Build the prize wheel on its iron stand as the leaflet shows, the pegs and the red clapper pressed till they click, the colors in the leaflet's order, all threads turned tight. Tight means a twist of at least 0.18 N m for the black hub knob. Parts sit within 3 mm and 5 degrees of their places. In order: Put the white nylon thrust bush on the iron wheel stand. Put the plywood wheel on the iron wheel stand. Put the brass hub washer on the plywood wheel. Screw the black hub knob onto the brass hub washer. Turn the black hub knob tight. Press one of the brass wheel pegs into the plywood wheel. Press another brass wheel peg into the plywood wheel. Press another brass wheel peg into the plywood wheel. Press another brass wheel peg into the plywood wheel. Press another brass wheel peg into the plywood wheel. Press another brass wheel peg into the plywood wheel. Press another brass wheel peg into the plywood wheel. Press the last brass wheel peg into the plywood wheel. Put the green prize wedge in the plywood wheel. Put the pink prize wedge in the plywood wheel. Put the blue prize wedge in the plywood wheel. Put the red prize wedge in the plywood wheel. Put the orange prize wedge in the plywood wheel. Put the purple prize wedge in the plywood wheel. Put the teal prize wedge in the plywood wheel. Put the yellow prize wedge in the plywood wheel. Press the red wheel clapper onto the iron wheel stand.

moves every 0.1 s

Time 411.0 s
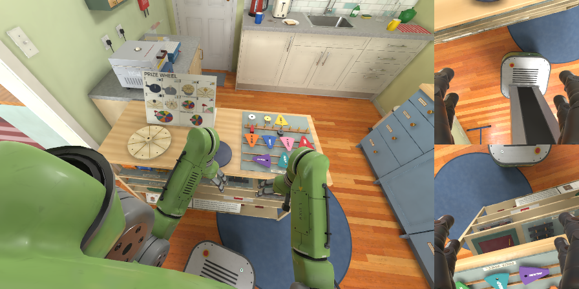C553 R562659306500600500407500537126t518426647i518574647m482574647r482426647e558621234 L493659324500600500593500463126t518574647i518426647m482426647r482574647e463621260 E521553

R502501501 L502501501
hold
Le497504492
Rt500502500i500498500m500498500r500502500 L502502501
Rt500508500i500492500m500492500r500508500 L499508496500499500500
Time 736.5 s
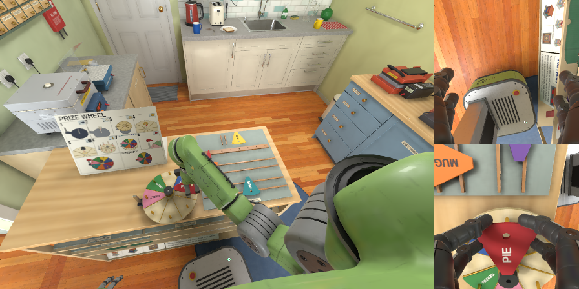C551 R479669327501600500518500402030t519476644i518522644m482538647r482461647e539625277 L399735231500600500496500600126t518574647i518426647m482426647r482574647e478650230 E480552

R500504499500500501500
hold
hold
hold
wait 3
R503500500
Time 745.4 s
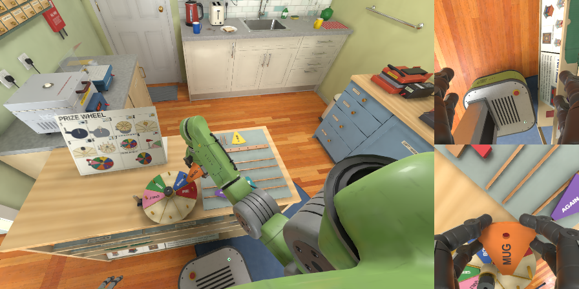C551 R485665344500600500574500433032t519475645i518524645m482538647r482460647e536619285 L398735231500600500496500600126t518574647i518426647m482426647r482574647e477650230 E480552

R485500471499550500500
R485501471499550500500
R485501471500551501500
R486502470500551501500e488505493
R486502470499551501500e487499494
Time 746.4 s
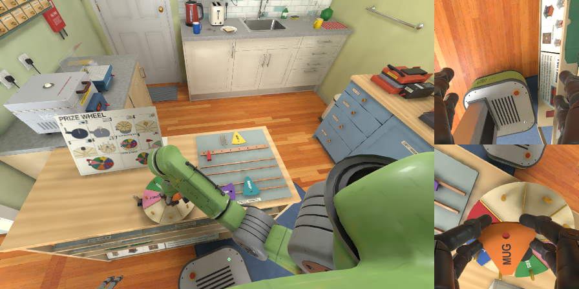C551 R468665314500600500422500438032t519475645i518524645m482538647r482460647e535626275 L398736231500600500496500600126t518574647i518426647m482426647r482574647e477651230 E480552

R486502471500535501500e481498497
R486504471499523501500e481497497
R487507473499513501500
R490511478499506500500
R494513485
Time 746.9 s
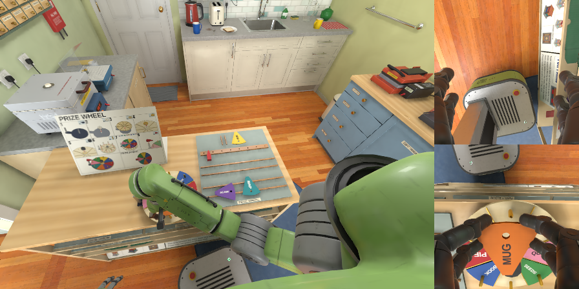C551 R460666300500600500402500480032t519475645i518524645m482538647r482460647e533627272 L398735231500600500496500600126t518574647i518426647m482426647r482574647e477650230 E480552

R498510493
R501505498500500501500
hold
hold
R503508500501500501500
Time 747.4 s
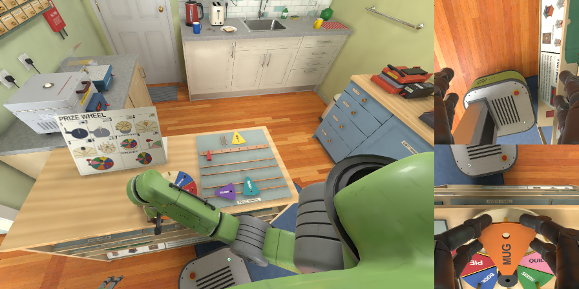C551 R458669297500600500402500481032t519475645i518524645m482538647r482460647e533629272 L398735231500600500496500600126t518574647i518426647m482426647r482574647e477650230 E480552

R503515500
R503517500
R503514501501500500500
R503514500
R502514500
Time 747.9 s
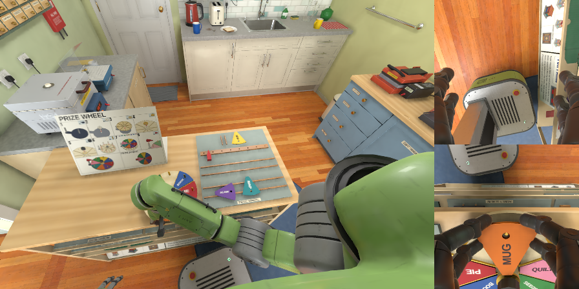C551 R458676297500600502402500481032t519475645i518524645m482538647r482460647e534633271 L398735231500600500496500600126t518574647i518426647m482426647r482574647e478650230 E480552

R502513500
R502510500i500493498m500479496
R502506500t499497501i500499500m500486498r500516498
R503503500t499486502i500513502m500499500r500503500
Rt499479502i500522502m500508500r500494500
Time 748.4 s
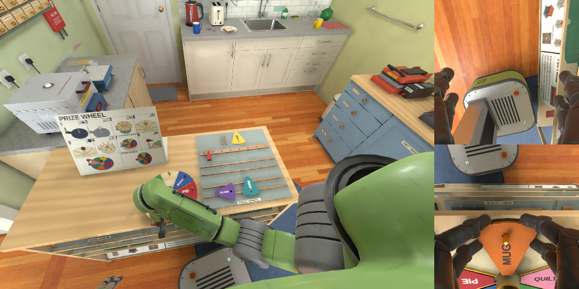C551 R458680297500600502402500481038t519472645i518525645m482538647r482460647e535634271 L398735231500600500496500600126t518574647i518426647m482426647r482574647e478650230 E480552

Rt500480501i500523501m500509499r500493499
Rt500487500i500520500m500509499r500492499
Rt500496500i500508500m500505500r500495500
Ri500501500m500501500r500499500
Rt500501500
hold
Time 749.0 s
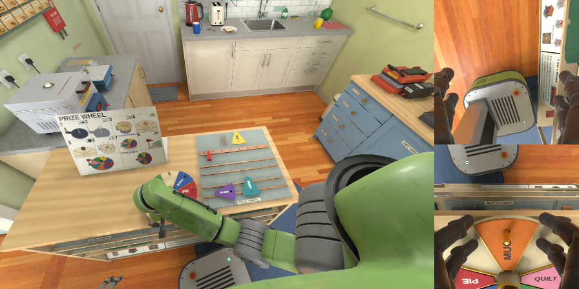C551 R458680297499600502402500481080t518452647i518549647m482548646r482452647e535634271 L398735231500600500496500600126t518574647i518426647m482426647r482574647e477650230 E480552

hold
R502495501
R502487501
R502480500
R502477500
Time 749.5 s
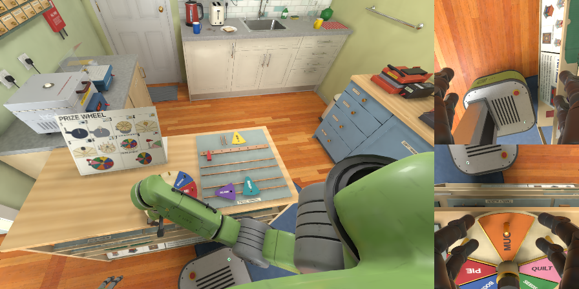C551 R458674297499600502402500481079t518453647i518547647m482547646r482453646e534632271 L398735231500600500496500600126t518574647i518426647m482426647r482574647e477650230 E480552

R502479500499500500500
R503486500498500499500
R503494501
R502499501499500500500
R502501500
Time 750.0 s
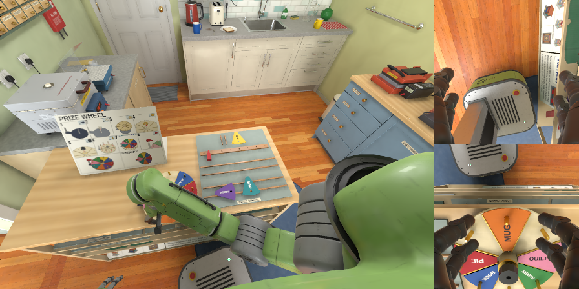C551 R458668297500600500402500481079t518453647i518547647m482547646r482453646e533628272 L398735231500600500496500600126t518574647i518426647m482426647r482574647e477650230 E480552

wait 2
Rt500496501i500504501m500504501r500496501
Rt500487502i500512502m500512502r500487502
Rt500481501i500521501m500521501r500479501
Rt500478499i500522499m500522499r500478499
Rr500485498
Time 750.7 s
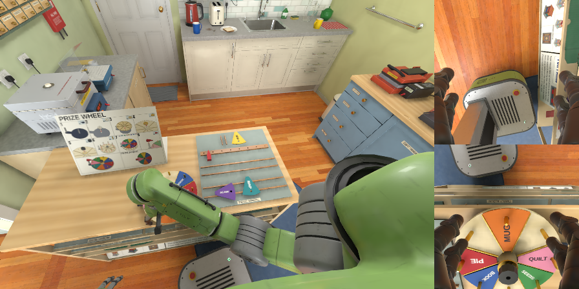C551 R458668297500600500402500481116t518434648i518566648m482566648r482434648e533628272 L398735231500600500496500600126t518574647i518426647m482426647r482574647e477650230 E480552

Rt500491499
hold
Rt501500500
R503501501t500505500i500497500m500497500r500503500
R508498503t500510500i500492500m500491500r500509500
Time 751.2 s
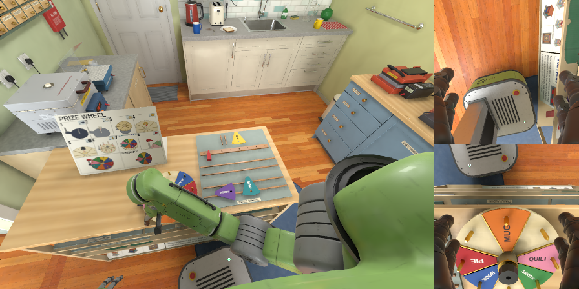C551 R458668297500600500402500481126t519427647i518573647m482573646r482427647e533628272 L398735231500600500496500600126t518574647i518426647m482426647r482574647e477650230 E480552

R516495507t500512500i500488500m500488500r500512500
R530496514500499500500t500510500i500489500m500488500r500512500
R542499521500495500500t500507500i500489500m500488500r500511500
R549502524500485500500t500505500i500489500m500488500r500512500
R550503525500475499500t500505500i500489500m500488500r500512500
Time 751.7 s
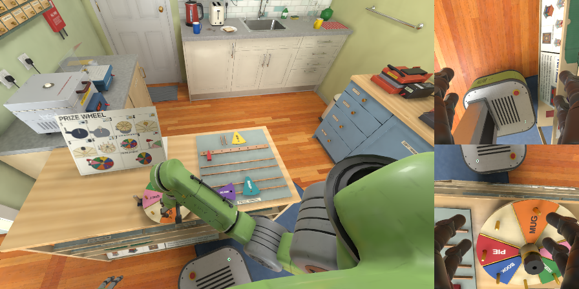C551 R474666304499600500404499472098t519441647i518556647m482555647r482445647e544627269 L398735231500600500496500600126t518574647i518426647m482426647r482574647e477650230 E480552

R551503526500467499500t500506499i500489499m500488498r500512499
R550502526501463499500t500507499i500489496m500488493r500512494
R550502526501462499500t500508499i500490493m500495497r500505498
R551503526501462499500t500509500i500494495m500496495r500505495e504493497
R551504527500463499500t500510496i500497496m500499498r500502497e501499499
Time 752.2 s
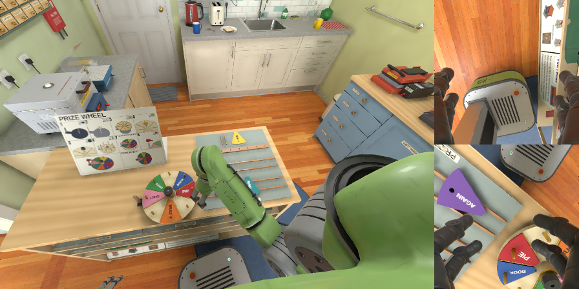C551 R496666316499600500435499424073t519451646i518540642m482541642r482459643e554623262 L398735231500600500496500600126t518574647i518426647m482426647r482574647e477651230 E480552

R550506526500465498500t500504498i500499500m500498500r500502500e499501501
R545514524501475498500t500503500i500493498m500493498r500507497e498506502 Le482503502
R539523521501486499500t500501499i500500499m500500499r500500499
R526525514500494499500t500504499i500497500m500497500r500502500
R514522507t500509497i500493499m500493499r500506500
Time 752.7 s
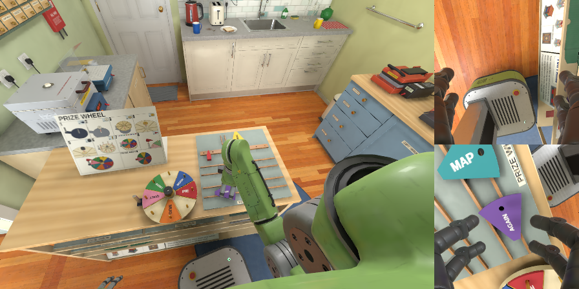C551 R518672327499600499473499404061t519459644i518536639m482536640r482464640e554626260 L398735231500600500496500600126t518574647i518426647m482426647r482574647e477650230 E480552

R505514502t500502496i500503500m500502500r500498499
Ri500504500r500497499
hold
hold
R503512501t500499500
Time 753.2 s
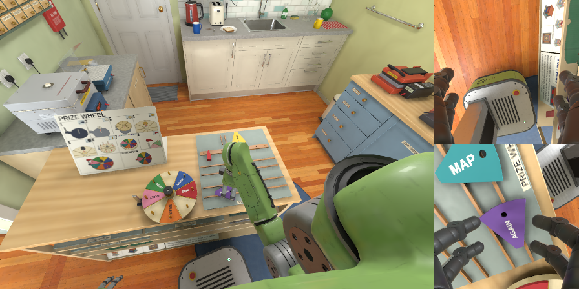C551 R519676328500600500474500403061t518462640i518538640m482538640r482462640e554628260 L398735231500600500496500600126t518574647i518426647m482426647r482574647e477650230 E480552

R503523501
R502526501
R501522501
R501518501
R502514501
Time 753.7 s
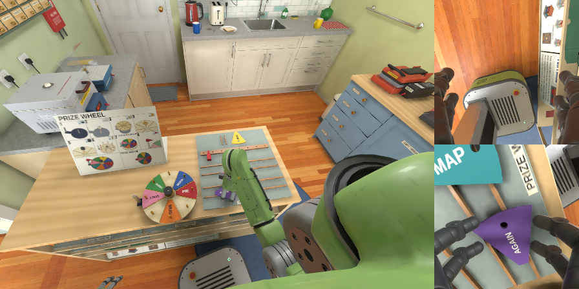C551 R520686328500600499474499403062t518461640i518539640m482538640r482461640e554632259 L398735231500600500496500600126t518574647i518426647m482426647r482574647e477650230 E480552

R502508500
hold
hold
Rt500502498i500497496m500497496
R502502501t500507493i500492491m500492491
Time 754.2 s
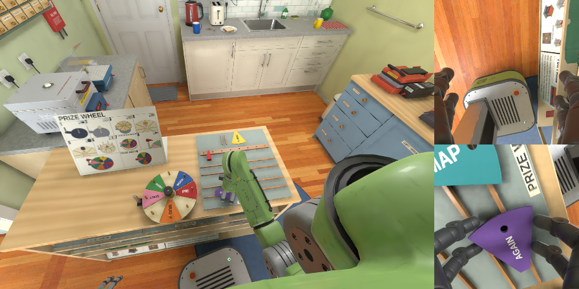C551 R520688328500600500474500403061t518461640i518538639m482538639r482461640e554633259 L398735231500600500496500600126t518574647i518426647m482426647r482574647e477650230 E480552

Rt500510493i500497499m500497499r500502499
Rt500503500i500496502m500496502r500508498
Rt500503502i500495503m500491502r500514497
Rt500503502i500491499m500489499
Rt500503500i500493498m500492498r500512497
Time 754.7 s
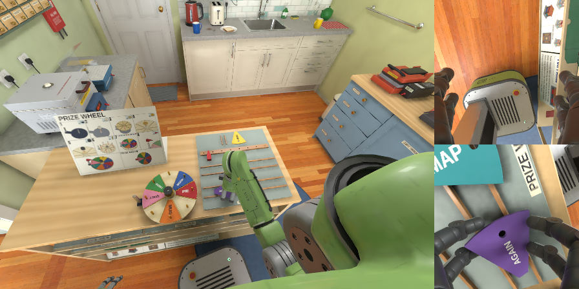C551 R520688328500600500474500403045t519468637i518529637m482530637r482469638e554633259 L398735231500600500496500600126t518574647i518426647m482426647r482574647e477650230 E480552

R502502500t500503498i500496498m500495498r500506497
R502503501t500502498i500497498m500496498r500503497
Rt500502498m500497498
Rt500502498i500497496m500496495r500502496
Rt500506494i500494493m500492492r500506493
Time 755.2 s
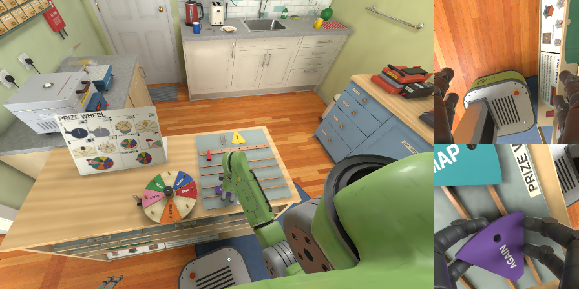C551 R520689328500600500474500403036t519472634i518524634m482526635r482476634e554633259 L398735231500600500496500600126t518574647i518426647m482426647r482574647e477651230 E480552

Ri500496494m500495494r500504494
Rt500501498i500504499m500503499r500497499
Rt500496501i500508502m500508502r500492502
hold
hold
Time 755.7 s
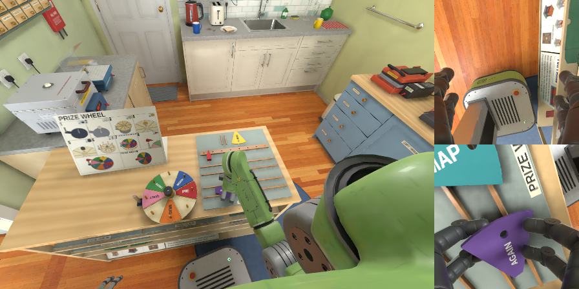C551 R520689328500600500474500403035t519474631i518525630m482525630r482475630e554633259 L398735231500600500496500600126t518574647i518426647m482426647r482574647e477650230 E480552

hold
R502501500 L501499500
Rt500497500i500504500m500503500r500497500
Rt500493504i500509506m500509506r500491506
Rt500489509i500511509m500511509r500489509
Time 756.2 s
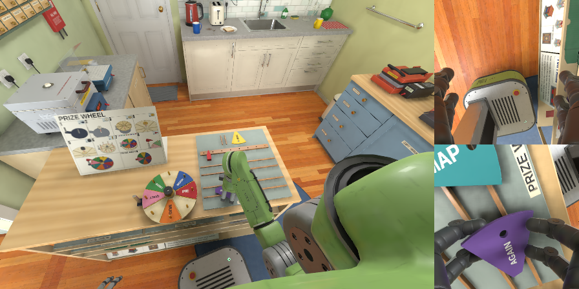C551 R520689328500600500474500403045t519469632i518531632m482531632r482469632e554633259 L398735230500600500496500600126t518574647i518426647m482426647r482574647e477650230 E480552

hold
L502501501
hold
Rt500499501m500500501r500497502
Rt499500500r500496502
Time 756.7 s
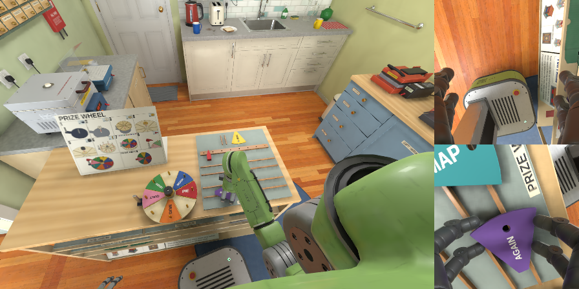C551 R520688328500600500474500403062t519461640i518539640m482540639r482463639e554633259 L398735231500600500496500600126t518574647i518426647m482426647r482574647e477650230 E480552

Rt500500499
Rt500500499r500495502
hold
Rr500494502
hold
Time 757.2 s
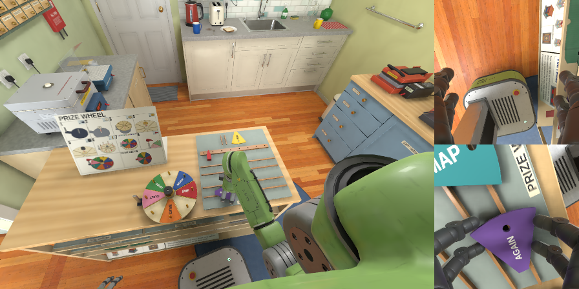C551 R520688328500600500474500403062t518461640i518539640m482539640r482463639e554633259 L398735231500600500496499600126t518574647i518426647m482426647r482574647e477650230 E480552

Rr500493502
hold
R502500501r500493502
R502493501r500493502
R502484501r500497501
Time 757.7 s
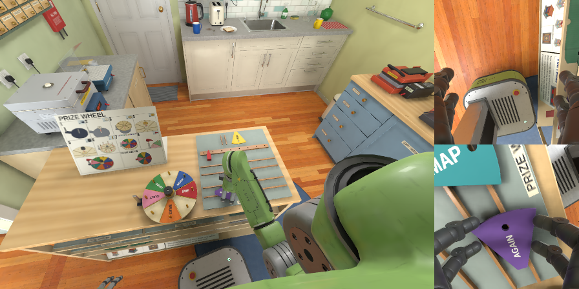C551 R520687328500600500474500403062t518461640i518539640m482539640r482457641e554632259 L398735231500600500496500600126t518574647i518426647m482426647r482574647e477650230 E480552

R502477501r500503499
R502477501
R502482500
R502489501r500502499
R501496501
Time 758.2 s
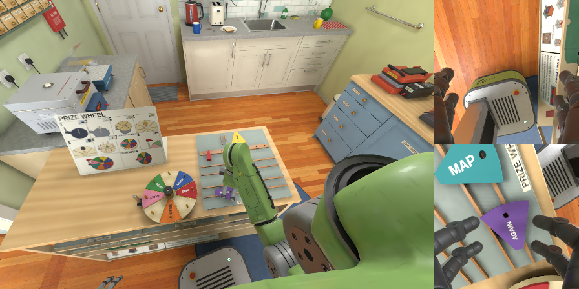C551 R520676328500600500474500403062t518461640i518539640m482539640r482460640e554628260 L398735231500600500496500600126t518574647i518426647m482426647r482574647e477650230 E480552

hold
hold
hold
R501505500500497500500t500504496i500494493m500494493r500506493
R500509500500493500500t500511491i500488491m500488491r500511491
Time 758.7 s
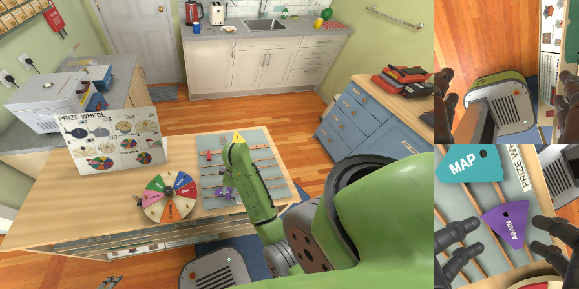C551 R519677328500600500477500403057t518463638i518536637m482536637r482464637e554628260 L398735231500600500496500600126t518574647i518426647m482426647r482574647e477650230 E480552

R500512501500489500500t500512492i500488492m500488492r500512492
R500512501500487501500i500490496m500490496r500510496
R499511501500486501500i500491499m500491499r500509499
R499510500500486500500t500502499i500488499m500488499r500512499
R499511500500488500500t500503500i500495500m500494500r500505500
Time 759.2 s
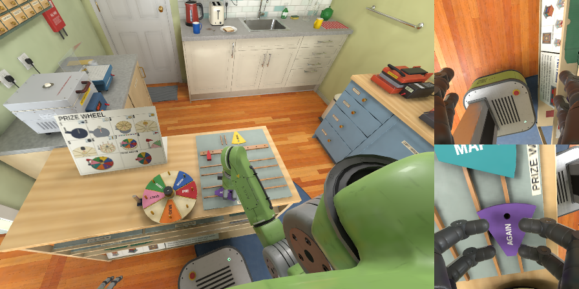C551 R518682328500600500500500400029t518474631i518519631m482519631r482480631e554630260 L398735231500600500496500600126t518574647i518426647m482426647r482574647e477650230 E480552

R499510501500491500500t500506500i500495500m500494500r500505500
R500507501501495500500t500509500i500497500m500497500r500503500
Rt500500499i500498499m500497499r500503499
R502507500500500501500t500501498i500494497m500494497r500507497
R502512500t500503500i500499500m500499500r500501500
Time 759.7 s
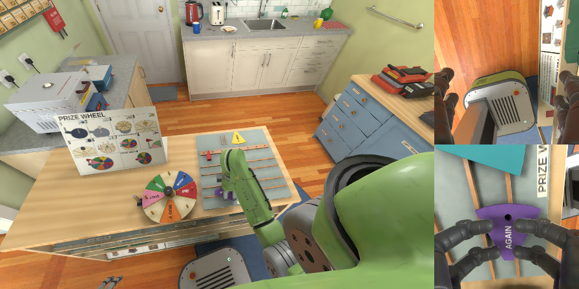C551 R518685328499600500506500400019t518479630i518514629m482514629r482486629e554631260 L398735231500600500496500600126t518574647i518426647m482426647r482574647e477650230 E480552

R502513501t500506501
R502511501t500501501r500499501
R502510501t500502499i500497499m500497499r500503499
R502508501t500502500i500500501m500501500r500500501
R502506500
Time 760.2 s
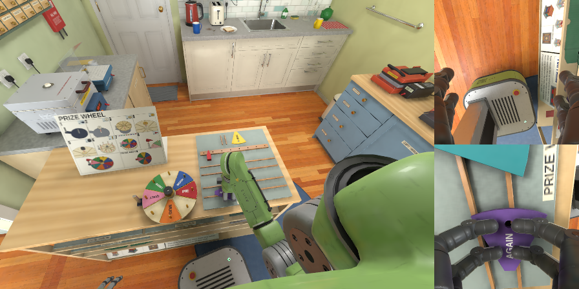C551 R518689328499600500506500400013t518484630i518513630m482513630r482487630e554633259 L398735231500600500496500600126t518574647i518426647m482426647r482574647e477650230 E480552

R502504500i500502501r500498501
R502505503m500502501
R502505506i500503501m500502501r500498501
R502504508r500497501
R501504509i500502502
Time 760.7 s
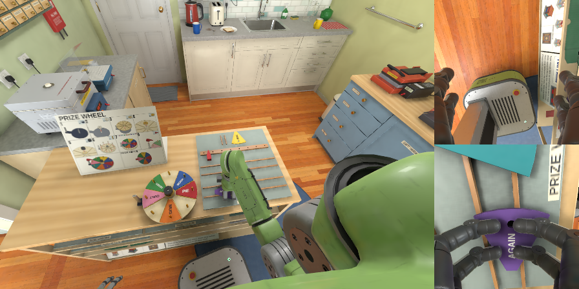C551 R517689330499600500506500400013t518486630i518515630m482515630r482486630e553633262 L398735231500600501496499600126t518574647i518426647m482426647r482574647e477650231 E480552

R501505510t500499502
R502503509t500498502
R502494505m500501502
R502483502
R502473501t500499500i500499500m500499500r500501500
